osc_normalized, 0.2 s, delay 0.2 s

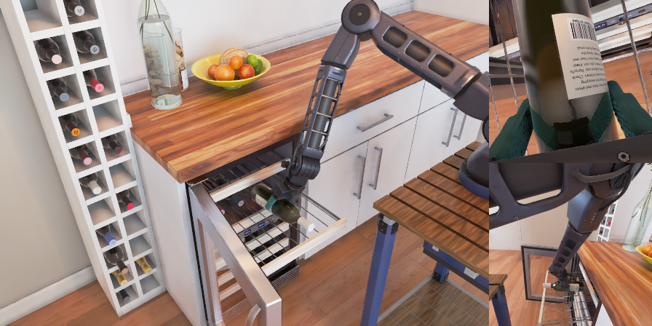R 658 365 656, 41 21 -89, -1 -97 -24, 73. Camera -268 1138 1651, 68 -47 -56, -59 -81 -4

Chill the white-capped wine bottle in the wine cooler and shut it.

[0.055, 0.000, -0.061, 0.007, -0.031, 0.001, -0.13]
